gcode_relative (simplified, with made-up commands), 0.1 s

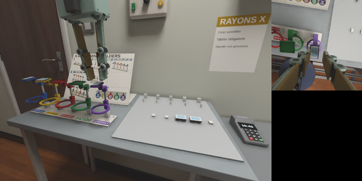R 493 -141 212, 6 -4 -100, 4 -100 4, 37. Camera 135 -400 284, 90 30 -31, 31 -95 -1

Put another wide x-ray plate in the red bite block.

G91 G1 X7.4 Y-17.7 Z6.2 A0.8 B0.0 C-6.1 S46.8
